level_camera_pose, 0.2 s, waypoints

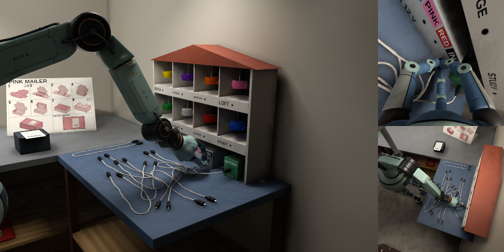R 57 412 1146, 62 58 53, 78 -41 -47, 4, tips 0 -12 146, 4 2 145, -12 8 146. Base. Camera 454, 0 24 97, 100 -1 0
R514603536562558553578459453004t500500500i500500500m500500500 B500500500

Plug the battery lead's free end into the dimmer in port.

R514603538566558548574459447000t500509495i494497496m510491493
